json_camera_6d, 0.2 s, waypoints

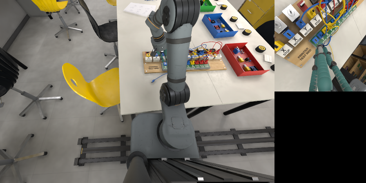R 204 -233 784, 40 38 83, 91 -27 -31, 20. Base. Head 0 63. Camera 699, 0 -45 -89
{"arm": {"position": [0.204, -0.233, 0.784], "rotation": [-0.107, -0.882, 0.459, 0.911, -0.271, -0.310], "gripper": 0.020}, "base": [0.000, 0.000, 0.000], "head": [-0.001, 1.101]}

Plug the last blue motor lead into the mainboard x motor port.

{"arm": {"position": [0.201, -0.241, 0.801], "rotation": [-0.058, -0.889, 0.455, 0.877, -0.263, -0.402], "gripper": 0.000}, "base": [0.000, 0.000, 0.000], "head": [-0.001, 1.101]}
